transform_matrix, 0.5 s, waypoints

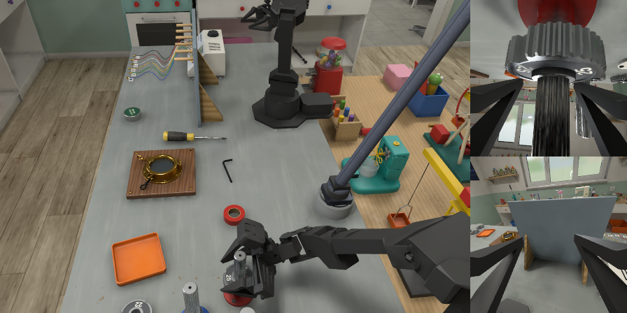R 176 -610 284, 93 30 -21, 30 -95 -4, 66. L 320 225 75, 82 -6 -57, 8 100 0, 66. Camera 348 630 770, -8 -74 -66, -100 10 1
right matrix: 0.215 0.296 0.931 0.176 0.025 -0.954 0.298 -0.610 0.976 -0.041 -0.213 0.284; gripper: 0.066
left matrix: -0.564 0.078 0.822 0.320 0.045 0.997 -0.064 0.225 -0.824 0.001 -0.566 0.075; gripper: 0.066

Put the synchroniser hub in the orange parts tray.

right matrix: 0.214 0.297 0.931 0.176 0.027 -0.954 0.298 -0.610 0.976 -0.039 -0.212 0.284
left matrix: -0.564 0.078 0.822 0.321 0.045 0.997 -0.064 0.225 -0.824 0.001 -0.566 0.071
